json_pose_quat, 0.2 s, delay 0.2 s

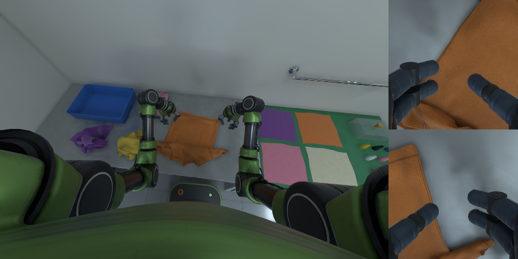R 516 -154 85, 0 0 -100, -33 -94 0, 30, tips 0 -24 145, 12 23 146, -12 23 147. L 513 187 86, -1 0 -100, 35 -94 -1, 30, tips 0 24 145, 12 -23 147, -12 -23 147. Base. Head 5 62. Camera 98 6 784, 47 4 -88, 9 -100 0
{"right": {"position": [0.516, -0.154, 0.085], "rotation": [0.001, 0.986, -0.167, -0.001], "gripper": 0.030, "thumb": [0.000, -0.024, 0.145], "index": [0.012, 0.023, 0.146], "middle": [-0.012, 0.023, 0.147]}, "left": {"position": [0.513, 0.187, 0.086], "rotation": [0.003, -0.984, -0.180, 0.003], "gripper": 0.030, "thumb": [0.000, 0.024, 0.145], "index": [0.012, -0.023, 0.147], "middle": [-0.012, -0.023, 0.147]}, "base": [0.000, 0.000, 0.000], "head": [0.089, 1.083]}

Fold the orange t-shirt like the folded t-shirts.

{"right": {"position": [0.568, -0.125, 0.077], "rotation": [0.000, 0.998, -0.061, 0.000], "thumb": [0.000, -0.024, 0.146], "index": [0.012, 0.024, 0.146], "middle": [-0.012, 0.023, 0.146]}, "left": {"position": [0.561, 0.171, 0.078], "rotation": [0.001, -0.997, -0.080, 0.002], "index": [0.012, -0.023, 0.146]}}
